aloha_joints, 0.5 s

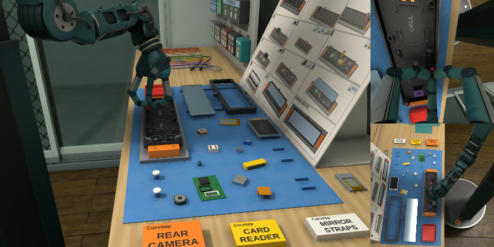R joints -83 6 85 -31 -93 -100, 151 309 42, -16 -10 -98, -99 1 16, 7, tips 0 -13 136, 11 6 137, -9 5 135. Torso joints 811. Base. Camera 594 -423 370, -37 83 -41, 92 40 -2
[-1.455, 0.108, 1.491, -0.542, -1.614, -1.744, 0.05, 0.000, -0.013, 0.136, 0.011, 0.006, 0.137, -0.009, 0.005, 0.135, 0.811, 0.000, 0.000, 0.000]

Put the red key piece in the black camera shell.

[-1.455, 0.109, 1.465, -0.541, -1.592, -1.731, 0.00, 0.000, -0.011, 0.134, 0.008, 0.005, 0.135, -0.009, 0.004, 0.135, 0.811, 0.000, 0.000, 0.000]
